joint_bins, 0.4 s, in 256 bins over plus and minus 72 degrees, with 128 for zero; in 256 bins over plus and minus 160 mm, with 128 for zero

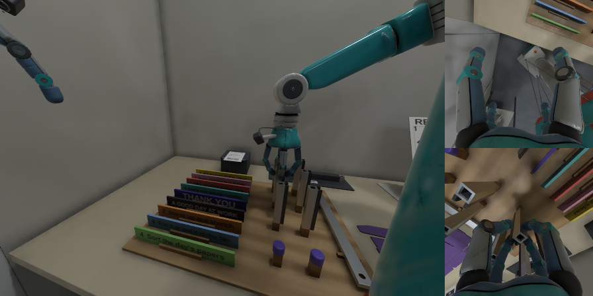R joints 43 105 -65 126 90 -63 96, 300 -462 126, -1 0 -100, 47 -88 -1, 25, tips 0 -22 123, 17 0 123, 0 16 123, -17 0 123. L joints 100 27 -65 87 -79 99 -8, 419 6 325, 0 0 -100, 0 -100 0, 126, tips 0 73 123, 73 0 123, 0 -73 123, -73 0 123. Torso joints 460. Base. Head -46 17. Camera 142 -67 318, 66 -68 -30, -72 -70 0

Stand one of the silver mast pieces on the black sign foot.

128 128 128 128 128 128 128 22 128 133 128 131 128 128 128 124 128 125 128 128 128 128 128 128 128 128 128 255 128 128 128 128 128 128 128 128 128 128 128 128 128 128 128 128 128 128
